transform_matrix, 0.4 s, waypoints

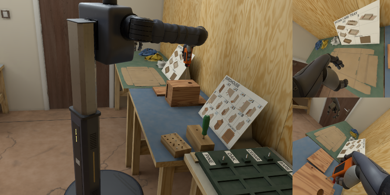R 667 -16 309, 0 1 -100, 39 92 1, 36, tips 12 21 124, 21 71 125, 4 73 125, -13 74 121, -28 68 109. L 597 433 288, -6 0 -100, -96 -27 6, 40, tips 15 -19 124, 24 -74 125, 7 -75 126, -10 -40 66, -22 -39 59. Base. Camera -699 -1107 723, 63 68 -39, 75 -66 6
right matrix: -0.921 0.389 0.000 0.667 0.389 0.921 0.010 -0.016 0.004 0.010 -1.000 0.309; gripper: 0.036; thumb: 0.012 0.021 0.124; index: 0.021 0.071 0.125; middle: 0.004 0.073 0.125; ring: -0.013 0.074 0.121; little: -0.028 0.068 0.109
left matrix: 0.274 -0.960 -0.058 0.597 -0.962 -0.275 -0.002 0.433 -0.014 0.057 -0.998 0.288; gripper: 0.040; thumb: 0.015 -0.019 0.124; index: 0.024 -0.074 0.125; middle: 0.007 -0.075 0.126; ring: -0.010 -0.040 0.066; little: -0.022 -0.039 0.059
base: 0.000 0.000 0.000

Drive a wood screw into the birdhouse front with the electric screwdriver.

right matrix: -0.919 0.395 -0.014 0.668 0.394 0.919 0.006 -0.019 0.015 0.000 -1.000 0.290; gripper: 0.021; thumb: 0.019 0.058 0.111; index: 0.020 0.050 0.119; middle: 0.004 0.061 0.122; ring: -0.012 0.070 0.120
left matrix: 0.274 -0.960 -0.062 0.601 -0.962 -0.275 -0.002 0.433 -0.015 0.060 -0.998 0.286; ring: -0.010 -0.041 0.066
